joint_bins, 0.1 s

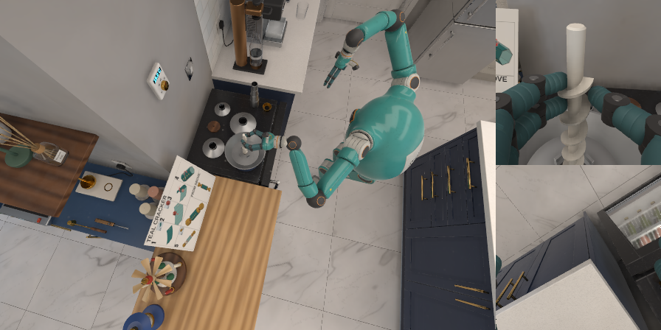R joints 151 47 -79 95 130 -98 -6, 372 5 1153, 0 0 -100, 0 100 0, 126, tips 0 -75 146, 12 74 147, -12 74 147. L joints -5 76 58 124 -144 69 -40, 470 600 1144, 83 51 -21, 52 -85 -1, 16, tips 0 17 146, 12 -16 147, -12 -17 147. Torso joints 403. Base. Camera 114 916 2135, 24 -22 -95, -72 -69 -3

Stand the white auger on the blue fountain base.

128 128 128 128 128 128 128 255 128 128 128 128 128 128 128 128 128 128 128 128 128 128 128 128 104 128 133 128 128 121 128 128 123 129 128 128 128 128
